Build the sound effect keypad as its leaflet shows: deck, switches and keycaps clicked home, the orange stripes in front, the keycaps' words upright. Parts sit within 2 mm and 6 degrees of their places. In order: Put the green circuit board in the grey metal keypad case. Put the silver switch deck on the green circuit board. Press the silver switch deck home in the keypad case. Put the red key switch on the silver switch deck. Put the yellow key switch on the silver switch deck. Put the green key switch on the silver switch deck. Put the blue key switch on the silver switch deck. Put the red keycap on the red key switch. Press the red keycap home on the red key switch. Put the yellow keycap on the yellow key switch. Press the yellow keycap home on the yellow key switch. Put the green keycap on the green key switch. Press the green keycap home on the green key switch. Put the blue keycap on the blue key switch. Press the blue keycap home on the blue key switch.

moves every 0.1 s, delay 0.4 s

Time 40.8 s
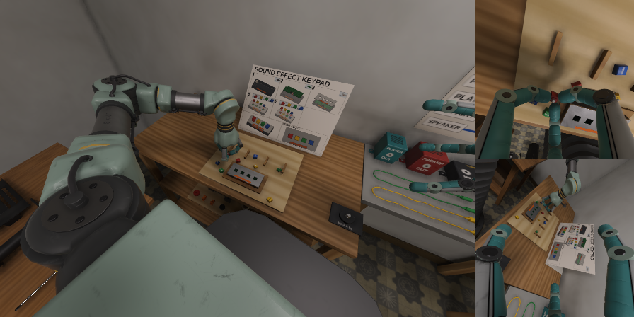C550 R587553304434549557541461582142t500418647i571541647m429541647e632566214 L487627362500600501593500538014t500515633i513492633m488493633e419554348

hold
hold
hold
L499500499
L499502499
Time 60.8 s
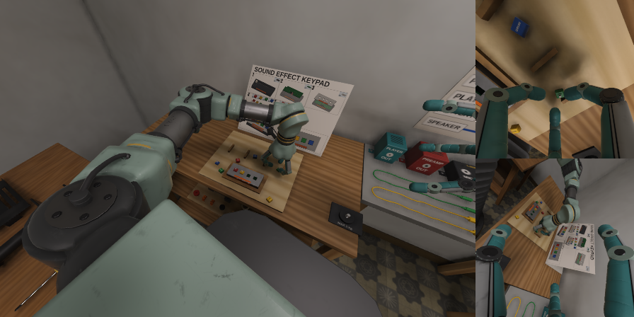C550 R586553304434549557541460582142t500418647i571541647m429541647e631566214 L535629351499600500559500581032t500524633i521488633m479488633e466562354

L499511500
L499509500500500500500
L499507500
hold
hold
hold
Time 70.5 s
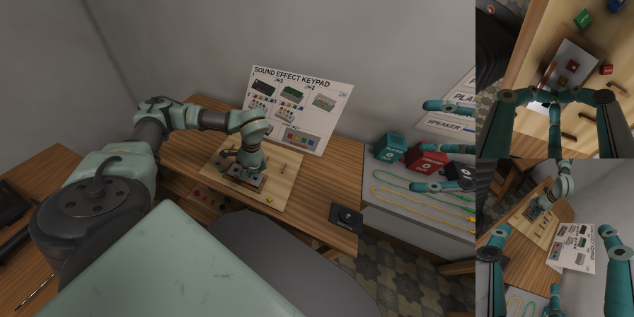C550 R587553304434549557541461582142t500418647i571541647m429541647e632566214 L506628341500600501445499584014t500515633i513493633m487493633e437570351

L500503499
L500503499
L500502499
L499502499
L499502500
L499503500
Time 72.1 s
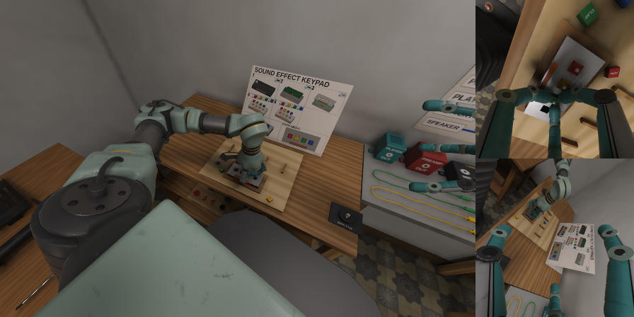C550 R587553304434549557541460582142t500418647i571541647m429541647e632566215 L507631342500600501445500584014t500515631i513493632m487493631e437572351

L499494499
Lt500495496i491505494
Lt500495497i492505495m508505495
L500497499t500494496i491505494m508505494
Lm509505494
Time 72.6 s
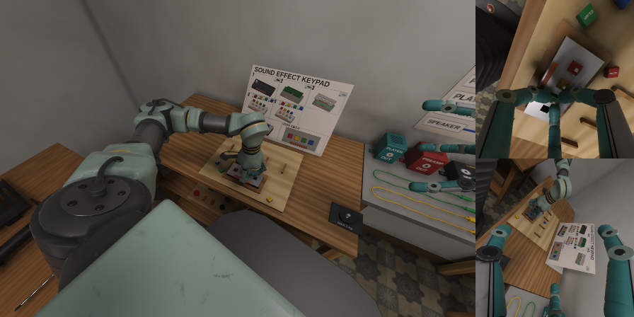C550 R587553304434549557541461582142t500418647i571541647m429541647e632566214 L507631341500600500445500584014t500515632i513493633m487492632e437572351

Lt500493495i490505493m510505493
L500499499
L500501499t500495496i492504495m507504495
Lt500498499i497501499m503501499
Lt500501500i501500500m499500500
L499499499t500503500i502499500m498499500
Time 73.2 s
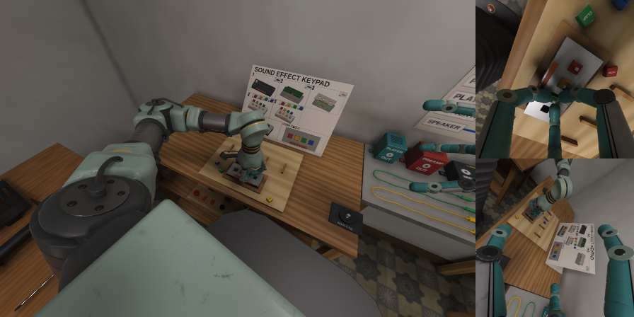C550 R586553304434549557541461582142t500418647i571541647m429541647e632566214 L507630341500600500445500584014t500515633i513493633m487493633e437571351

Lt500504500i503498500m497498500
Lt500504500i504498500m497498500
Li503498500
hold
L499498499
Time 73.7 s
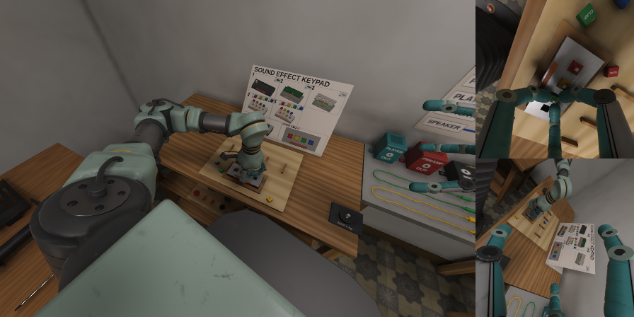C550 R586553304434549557541461582142t500418647i571541647m429541647e632566214 L507630341500600500445500584015t500516633i513493633m487493633e437572351

L499492499
L498487500t500503501i501499500m498499500
L494485503500503500500
L487487507501507500500t500501500
L474491513500515500500
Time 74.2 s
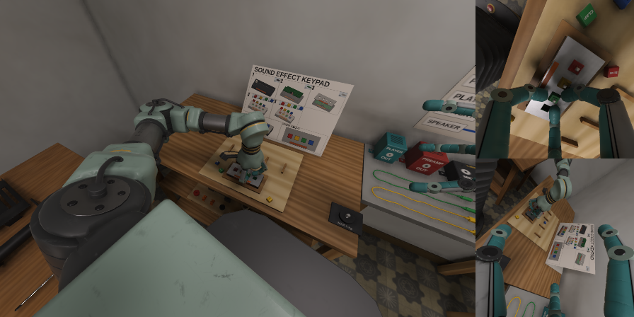C550 R586553304434549557541461582142t500418647i571541647m429541647e632566214 L507630341500600500445500584023t500520632i517490633m484491633e437572350

L461494520500521500500
L451498525500526500500
L447501527501529501500
L447504527501529501500
L452506525500527501500
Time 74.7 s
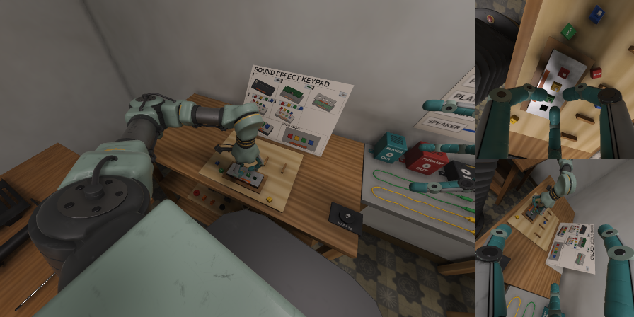C550 R586553304434549557541461582142t500418647i571541647m429541647e631566214 L501625344500600500455500589026t500522633i518490633m482490633e432568350

L463507520500521500500
L475508513500514500500
L487505506500508500500
hold
hold
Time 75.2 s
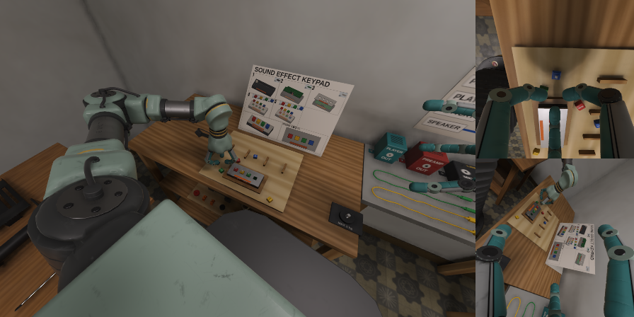C550 R587553304434549557541460582142t500418647i571541647m429541647e632566214 L478627356500600500496500600026t500522633i518489633m482490633e412560343

hold
hold
hold
L501499498
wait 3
L500503500501499500500
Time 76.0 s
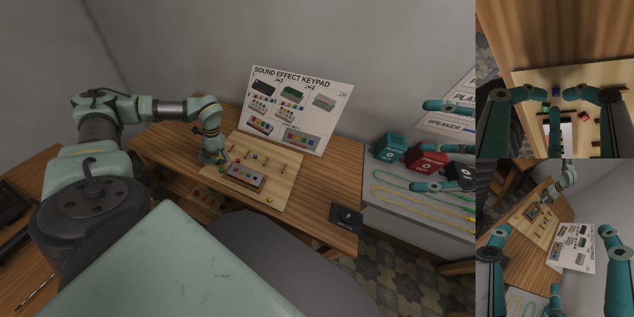C550 R587553304434549557541461582142t500418647i571541647m429541647e632566214 L473629359500600500506500600026t500522633i518489633m482490633e407559340

L501507500
L501510500
L501510500500499501500
L500509500
L500506499
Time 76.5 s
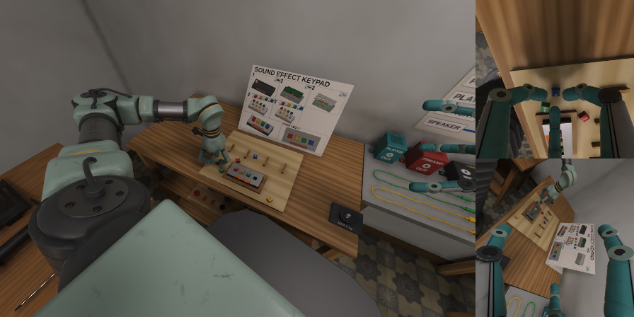C550 R587553304434549557541461582142t500418647i571541647m429541647e632566214 L474630359500600500506500600026t500522633i518489633m482490633e407559341

hold
hold
L500499499
Lt500494500i495503500m505503500
hold
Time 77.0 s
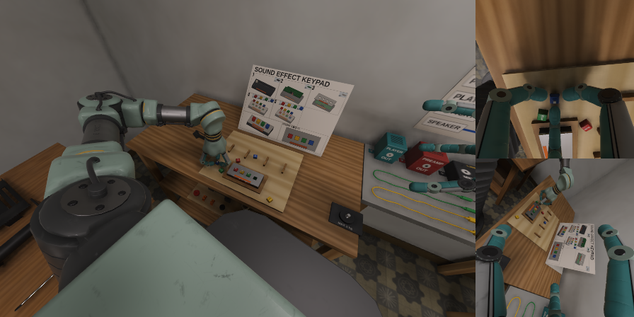C550 R587553304434549557541461582142t500418647i571541647m429541647e632566214 L474634359499600500505500600026t500522633i518489633m482490633e408561341

Lt500495500i495503500
Lt500496500i495503500m505503500
Lt500496500i495503500m505503500
Lt500500499i499501499m501500500
Lt500498497i495503495m504502496
Lt500496496i493504494m506503494
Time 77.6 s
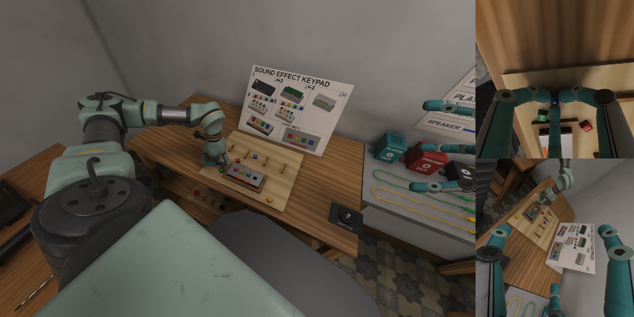C550 R587553304434549557541461582142t500418647i571541647m429541647e632566214 L474635359499600500505500600015t500516633i513492633m486492633e408561341

L499498499t500495497m507504495
L500494499i492505495m507504495
L500490499t500494497i491505494m508504495
L500486499t500494496i491505493m509505494
L502484497t500493496i490506493
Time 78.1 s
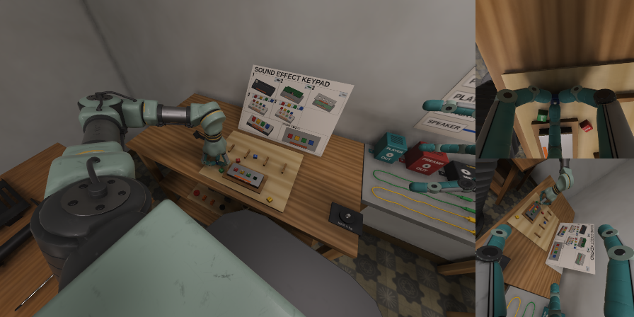C550 R587553304434549557541461582142t500418647i571541647m429541647e632566214 L474635359499600500505500600014t500515633i512493633m487493633e408561341

L507482495
L517483489500499499500
L530484483500498499500e525498514
L540486477500497500500e533502518
L546488474500496500500
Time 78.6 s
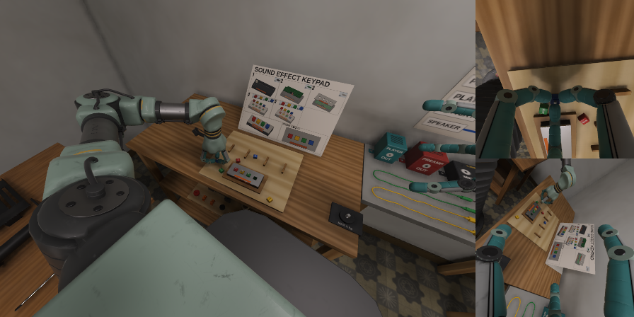C550 R587553304434549557541461582142t500418647i571541647m429541647e632566214 L474630359499600501505499600013t500515633i512493633m487493633e408560341

L548492473500496500500
L548496472500496499500
L547500472500496499500
L545504473
L538507477499497500500
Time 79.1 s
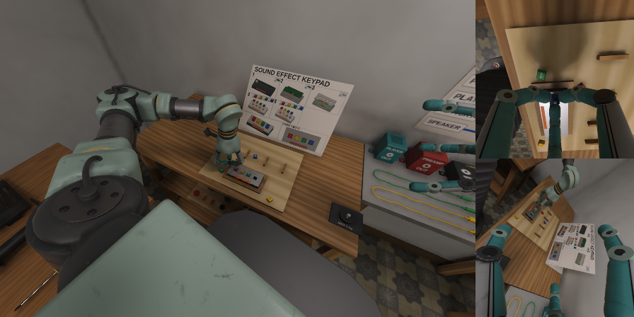C550 R587553304434549557541461582142t500418647i571541647m429541647e632566214 L490624351499600501501499600013t500515633i512493633m487493633e418560347

L527510484
L515510491
L506506495
hold
hold
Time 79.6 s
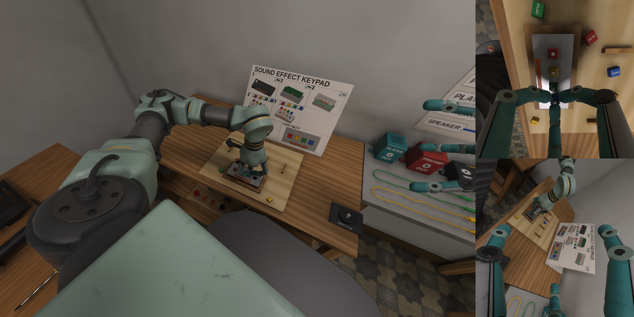C550 R587553304434549557541461582142t500418647i571541647m429541647e632565214 L510625340499600500495500600013t500515633i512493633m487493633e440566353

hold
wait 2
L499499500
hold
L499499500
L499499500
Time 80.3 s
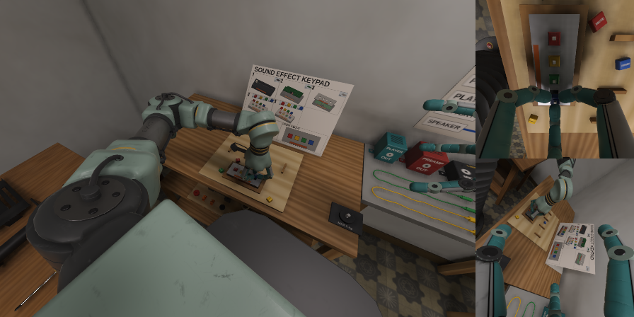C550 R587553304434549557541461582142t500418647i571541647m429541647e632565214 L512628338500600500495500600013t500515633i512493633m487493633e444568353

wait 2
L498500499501499500500
L498501498
L498502498
L499502498
L499502499
L499503499
L499503500
L499503500
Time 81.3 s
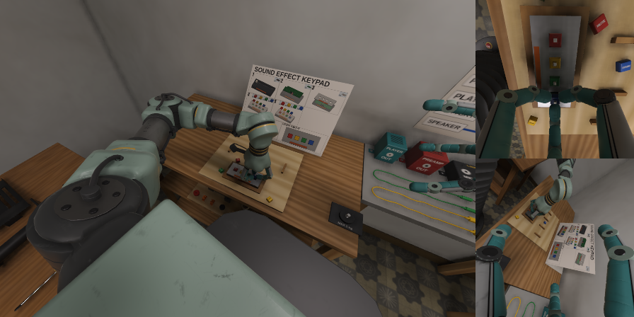C550 R586553304434549557541461582142t500418647i571541647m429541647e632565214 L512629338499600501494499600013t500515633i512493633m487493633e444568353

L500504500
L500507499
L499510499
L499512500
L499513500
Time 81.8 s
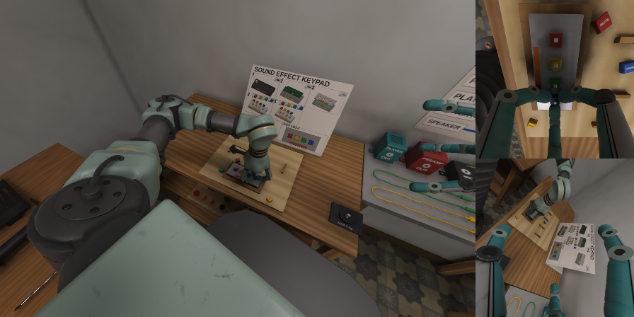C550 R586553304434549557541461582142t500418647i571541647m429541647e631565214 L512630338499600501494499600013t500515633i512493633m487493633e444569352

hold
L499507500
L499502500
L499497500
L499494499
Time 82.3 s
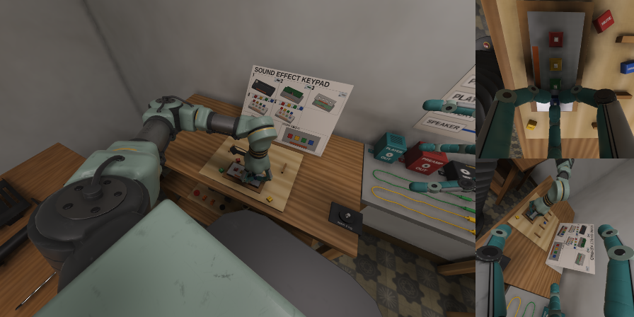C550 R587553304434549557541460582142t500418647i571541647m429541647e632566215 L512631339500600501494499600014t500515632i513493632m487493631e444570353

L499494499
L499495499500500499500i490506493m510506493
hold
hold
hold
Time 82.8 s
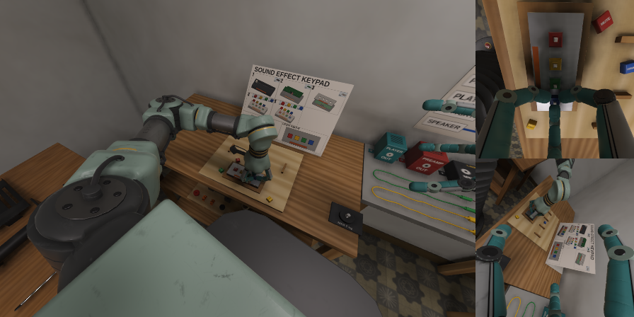C550 R587553304434549557541461582142t500418647i571541647m429541647e631566214 L512631338499600501494499600014t500515633i513492633m487493633e444570353

L500500500
L500501499t500495497i492505495m507504495
L499501499t500498499i497502498m503502498
Lt500501500i501500500m499500500
Lt500502500i502499500m498499500
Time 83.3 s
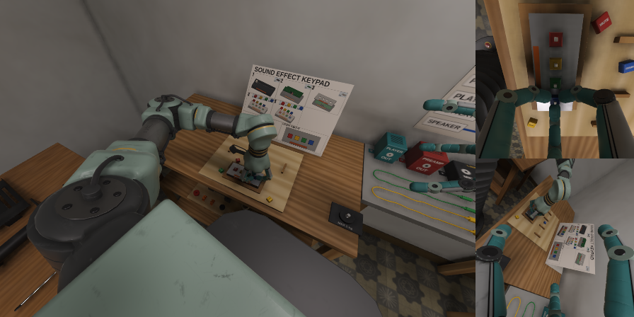C550 R586553304434549557541460582142t500418647i571541647m429541647e632565214 L512630338500600500494500600013t500515633i513493633m488493633e443569352

Lt500504500i504498500m497498500
Lt500504500i504498500m496498500
Li503498500m497498500
hold
L500498499
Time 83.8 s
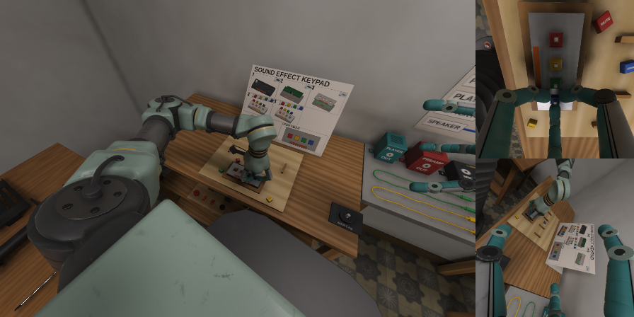C550 R586553304434549557541461582142t500418647i571541647m429541647e631565214 L512630338500600501494499600016t500517633i514492633m486492633e443570352

L500493499
L499487501500501500500t500502500i502499500m498499500
L496485506500503500500
L491487514500507500500
L482491528500513500500
L474495541500519500500
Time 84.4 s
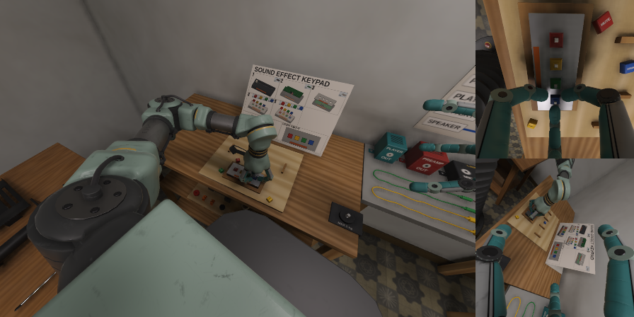C550 R586553304434549557541461582142t500418647i571541647m429541647e632565214 L512630338500600500494500600024t500520633i517490633m483490633e443569352

L468501550501523501500
L468505550501524501500
L474509540501519500500
L483509527500513500500
L491507513500507500500
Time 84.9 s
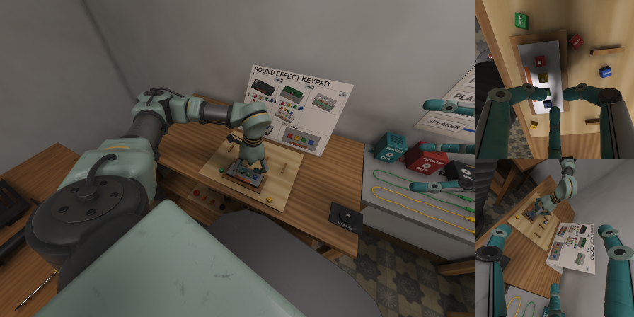C550 R586553304434549557541461582142t500418647i571541647m429541647e631565214 L507625347500600500509500600028t500522633i519489633m481489633e437564352

hold
hold
hold
hold
hold
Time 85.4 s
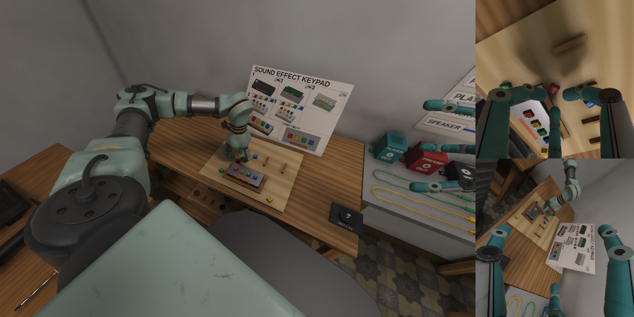C550 R587553304434549557541461582142t500418647i571541647m429541647e632566214 L497629363500600500534500594028t500522633i519489633m481489633e428561350

hold
L500498498
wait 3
L501503499500499500500
L501508498500498500500
L501511498
L500511499
L500508499
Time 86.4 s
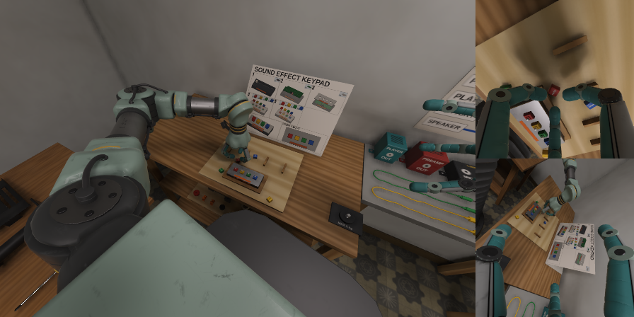C550 R586553304434549557541461582142t500418647i571541647m429541647e632565214 L496629363500600500535500594028t500522633i519489633m481489633e428561350

L499506499t500495500i495503500m504502500
L499503499t500494499i495503499m505503499
Lt500495500i495503500
L500500499t500496500i495503500m505503500
Lt500497500i495503500m504502500
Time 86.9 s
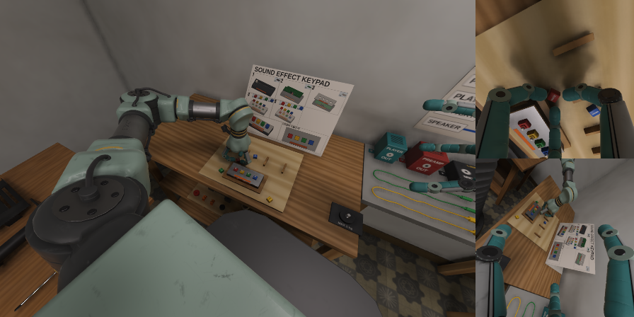C550 R586553304434549557541461582142t500418647i571541647m429541647e632565214 L497634363500600500533500594027t500522633i519489633m481489633e429563350

Lt500500499i499501499m501500499
Lt500498497i496502496m504502496
Lt500497497i494503495m506503495
hold
L500496499
